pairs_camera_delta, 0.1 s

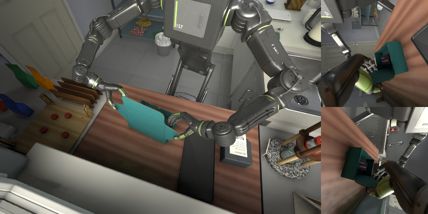R -193 -7 732, 35 92 18, 89 -39 25, 29, tips 15 20 125, 21 64 126, 4 65 125, -12 65 122, -28 69 109. L 61 97 659, -73 46 51, 14 82 -55, 46, tips 15 -10 124, 21 -73 126, 4 -69 126, -13 -72 122, -28 -69 109. Base. Camera 770, -1 -55 -83

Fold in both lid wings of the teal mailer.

R: position x=+2 y=-3 z=+3 rotation rx=-0.1 ry=+2.0 rz=+3.3 grip=-5 thumb thumb_x=+0 thumb_y=+0 thumb_z=+0 index index_x=+0 index_y=-6 index_z=+0 middle middle_x=+0 middle_y=-5 middle_z=+0 ring ring_x=+0 ring_y=-5 ring_z=+0 little little_x=+0 little_y=-5 little_z=+0 | L: position x=+1 y=-3 z=+2 rotation rx=-0.2 ry=-2.1 rz=-3.0 grip=-5 thumb thumb_x=+0 thumb_y=+0 thumb_z=+0 index index_x=+0 index_y=+6 index_z=+0 middle middle_x=+0 middle_y=+6 middle_z=+0 ring ring_x=+0 ring_y=+6 ring_z=+0 little little_x=+0 little_y=+5 little_z=+0 | base forward=+0 left=+0 turn_left=+0.0
